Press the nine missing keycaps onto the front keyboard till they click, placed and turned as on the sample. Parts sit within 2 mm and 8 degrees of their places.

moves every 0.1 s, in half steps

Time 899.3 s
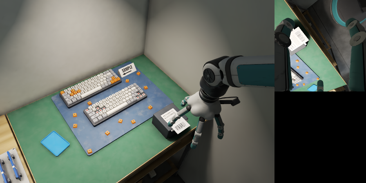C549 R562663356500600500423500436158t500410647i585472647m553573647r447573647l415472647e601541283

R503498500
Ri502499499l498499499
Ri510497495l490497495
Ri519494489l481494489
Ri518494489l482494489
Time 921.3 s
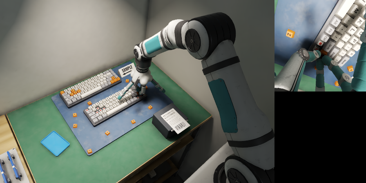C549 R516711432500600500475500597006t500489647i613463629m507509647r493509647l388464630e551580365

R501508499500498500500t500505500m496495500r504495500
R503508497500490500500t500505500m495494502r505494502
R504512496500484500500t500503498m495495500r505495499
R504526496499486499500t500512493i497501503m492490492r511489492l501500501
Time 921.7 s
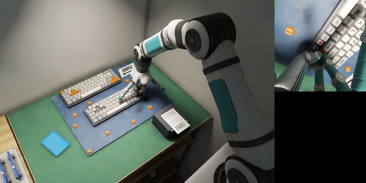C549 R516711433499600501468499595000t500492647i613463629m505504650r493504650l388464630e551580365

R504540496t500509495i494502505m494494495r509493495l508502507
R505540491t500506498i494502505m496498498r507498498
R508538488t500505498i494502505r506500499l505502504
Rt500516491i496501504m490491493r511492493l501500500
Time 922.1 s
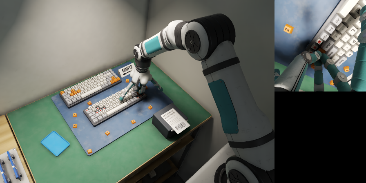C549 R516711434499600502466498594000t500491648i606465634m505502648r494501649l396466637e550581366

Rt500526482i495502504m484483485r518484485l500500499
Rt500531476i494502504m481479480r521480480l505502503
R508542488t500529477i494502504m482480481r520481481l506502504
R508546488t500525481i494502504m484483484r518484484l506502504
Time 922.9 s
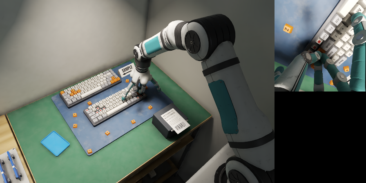C549 R516711434499600502466498594000t500492648i595469642m505501648r494500648l403468641e550581366

Rt500508495i507498495m494498497r508499497l494498496
R509550487t500509495i508498495m494497497r508498497l493498496
R509554487t500511494m493497496
Rm493496496r509497496
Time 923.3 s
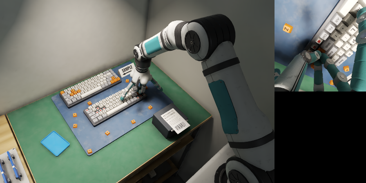C549 R516711434499600503466497594000t500491648i603467637m505501648r494499648l396466637e550581366

Rt500513493m492496496l497499498
Rt500514492m491495495r510496495l497499497
Rt500515492i499500501m491494495r510495495
R508548485t500516491m490494494r511494494l498499498
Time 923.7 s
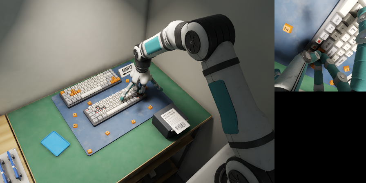C549 R516711434499600502466497594000t500491648i604467637m505501648r494499648l396466637e550581366

R508524485i498500501m490493494l498499498
R508500485t500517490i498501501m490492493r512493493
R503496487t500516490i498501501m489490492r513490492l498499498
R498498487t500516490i498501501m489488491r514489491
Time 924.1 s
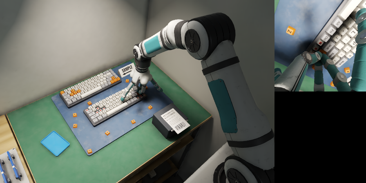C549 R516711432500600500466500594000t500493647i601467638m505503649r493502650l398466638e551580365

Rt500517489i498500501m488488490r514488490l497499498
R501502496t500518488i498500501m488487489r515487489
R501510499t500518488i498500501m487486489r515487488l497499498
R501520499t500519487i498501502m487486488r516486487
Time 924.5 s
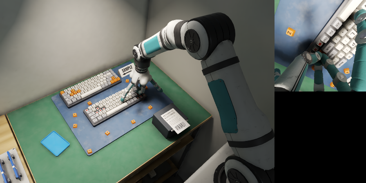C549 R515711432500600500466500594000t500493647i599468639m505502648r493501649l396466637e550580365

R501532496t500517489i496502503m488488490r515488489l502501502
R501544496t500510493i493502504m492494494r511495494l507503505
R502546494t500504497i493502504m497501499r507501498
Rt500504497i496501502l501500500
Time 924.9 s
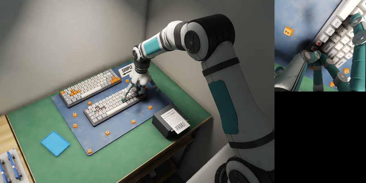C549 R515711433500600502467498594000t500490648i593470643m505500647r492499648l404469643e550581365

Ri502499499m497503500r507503499l494498496
Ri506498497m497504500l491497494
R505540491t500505497i507498496m498504501r506503500l494498496
R505520491t500500498i508498495m500508502r503507501l496499497
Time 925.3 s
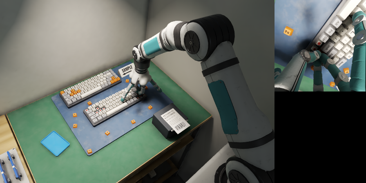C549 R515712433500600502467499594000t500490647i598468641m505501646r492499648l397467638e550581365

R501500496t500492499i512497492m505515502r496516502l495499496
R486480522497498500500t500486499i512496491m506516499r493516499
R468464554499496501500i511496491m510519502r492518501l489497491
R455474575499492501500m506510500r496511499l490496491
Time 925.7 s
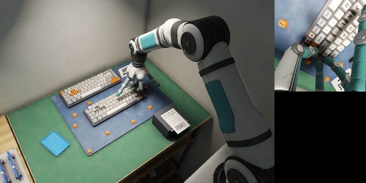C549 R510707440500600500464500593027t500478646i610464632m512518647r486516648l393466635e549583366

R448494585501492501500t500498500m503504500r499505499
R452504581501492501500t500501501l496498496
R461504567501494501500m500499500
R473502546501496501500i501500499m500499500
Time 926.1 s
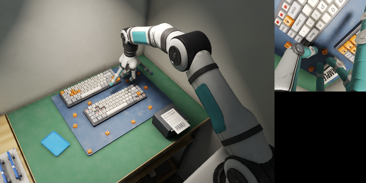C549 R501708456500600500460500592030t500478647i612463630m513519647r487518647l387463629e545599374

R483500528r501499500
R494498513501498501500m499499500
R499498504
Rt500501500m499498500
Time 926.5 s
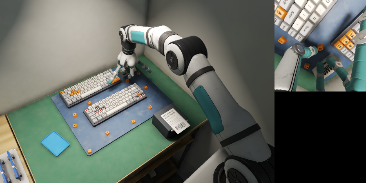C549 R499708459500600500459500591028t500478647i611464631m513518647r487517647l387463629e544605376

Ri502499498
R501504499
R500524497500502500500
R499546499500504500500i501500499
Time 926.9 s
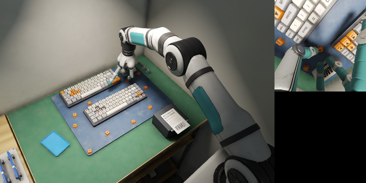C549 R499711459500600500460500591026t500479647i613463629m512517647r488517647l387463629e543606376

R497554500
R499548499
R501528499
R501508499
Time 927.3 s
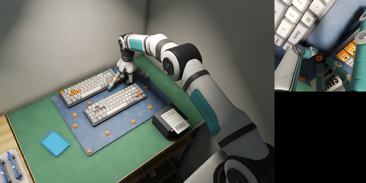C549 R499719459500600500460500592026t500479647i611464631m512517647r488517647l387463629e542613378

Ri502499498
hold
Rt500502500m499498500r501499500
Rt500506500i501500499m497496500r503496500
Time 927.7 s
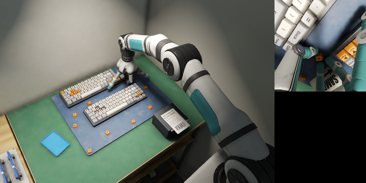C549 R499719459500600500460500592025t500479647i613463629m512517647r488517647l387463629e542613378

Rr505493500
Rt500506500m497495500r503496500
Rt500506500m497495500r503495500
Rt500505499m498497500r501498500
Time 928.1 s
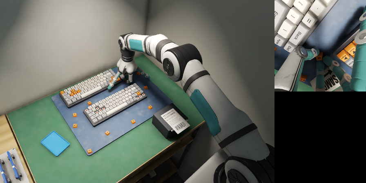C549 R499719459500600500460500592014t500484648i611464631m508511647r492512647l387463629e542613378

Rt500506497i501500499m498497498r503496498l501501501
Rt500509495i498501502m496495496r505494496l504502504
Ri494502505l506502505
Ri493502506l506502505
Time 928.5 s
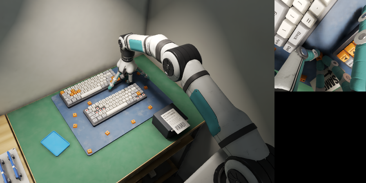C549 R499719459500600500460500592010t500486647i608465634m507509646r493510646l391465633e542613378

Ri493502506m497497498l506502505
Ri494502505l506502505
Rl506502505
Rl506502504
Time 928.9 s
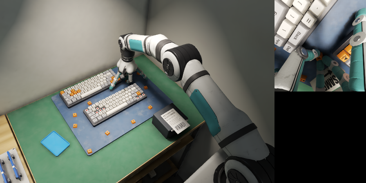C549 R499719459500600500460500592010t500486647i601468640m507510646r493510646l398467638e542613378

R503500500
R503484500
R500462497r504494497l505501503
R490436481500494500500t500504498m497498499r503495498
